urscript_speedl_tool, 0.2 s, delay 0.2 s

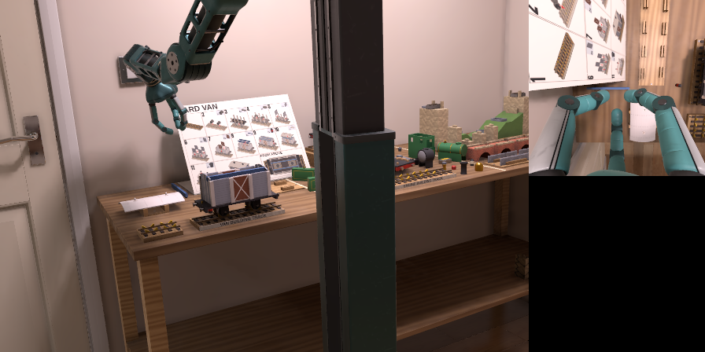R -283 219 1616, 28 95 13, -7 16 -99, 27, tips 0 -22 153, 19 11 153, -19 11 152. Base. Camera 436, -2 24 97, 100 7 0

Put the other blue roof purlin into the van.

speedl(in_tool([-0.024, 0.013, 0.086, 0.00, 0.00, 0.00]), a=5)
rq_move(209)
set_thumb([0.000, 0.000, 0.000])
set_index([0.000, 0.000, 0.000])
set_middle([0.000, 0.000, 0.000])
set_base([0.000, 0.000, 0.00])
